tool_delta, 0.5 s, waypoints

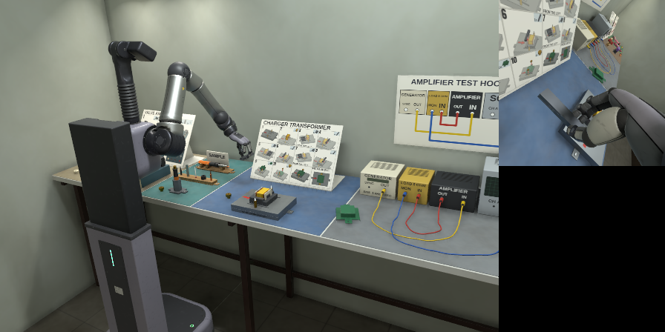R -59 598 1752, 3 100 5, 86 0 -51, 11, tips 12 28 104, 19 52 105, 5 51 105, -8 36 47. Base. Camera 766, -2 35 94, 100 6 0

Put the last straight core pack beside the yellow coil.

R501498500500500500489t500519493i499490497m500492497r500500500 B479477500
